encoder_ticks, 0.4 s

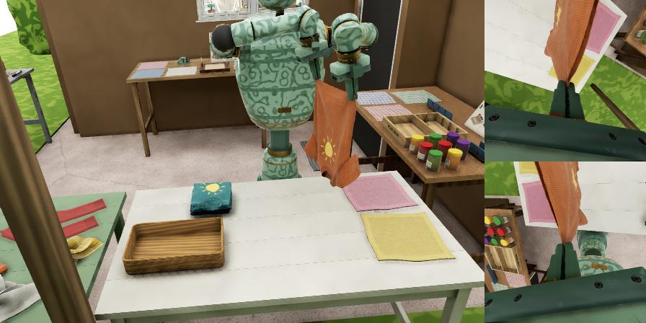R joints 106 6 -81 101 137 -101 115, 320 89 1335, -2 23 -97, 22 -95 -22, 2. L joints 101 7 -82 44 145 -150 -70, 562 144 1334, -6 20 -98, -23 95 21, 3. Torso joints 530. Base. Camera 1668 -267 1736, -88 4 -48, 7 100 -5
3254,2114,1121,3193,3607,901,3358,2,3201,2128,1115,2547,3693,346,1254,3,530,0,0,2048

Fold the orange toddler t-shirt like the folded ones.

3254,2044,1134,3135,3551,979,3439,0,3244,2136,1019,2578,3702,362,1148,0,529,0,0,2048
